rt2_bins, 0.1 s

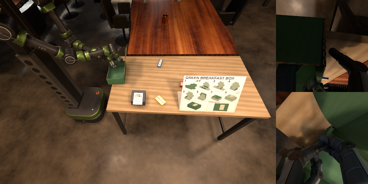R 611 121 887, 31 18 -93, 72 -68 11, 0, tips 0 4 139, 12 1 143, -12 3 145. L 553 121 832, 44 0 -90, -3 100 -2, 28, tips 0 23 145, 12 -22 147, -12 -22 147. Base. Camera 938 -889 1817, -11 56 -82, 99 8 -7

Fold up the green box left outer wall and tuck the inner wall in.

0 130 130 136 128 128 128 176 128 117 129 128 139 129 128 140 129 128 128 128 128 128 128 217 128 126 128 128 130 128 128 131 128 128 128 128
